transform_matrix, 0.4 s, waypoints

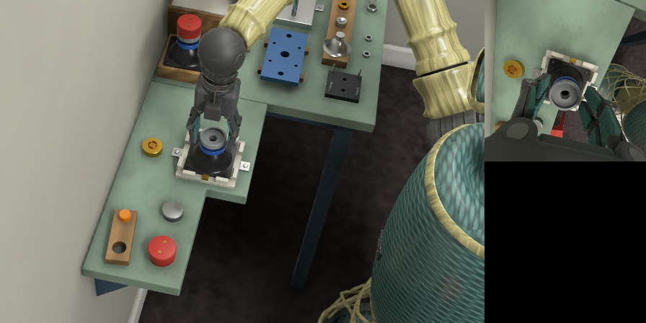R 575 -135 88, 0 0 -100, -100 -1 0, 63. Camera 439 853 1273, 4 -62 -79, -98 -18 9
matrix: 0.011 -1.000 0.004 0.575 -1.000 -0.011 -0.001 -0.135 0.001 -0.004 -1.000 0.088; gripper: 0.063

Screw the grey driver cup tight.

matrix: 0.739 -0.674 0.004 0.576 -0.674 -0.739 0.002 -0.135 0.002 -0.004 -1.000 0.088; gripper: 0.041
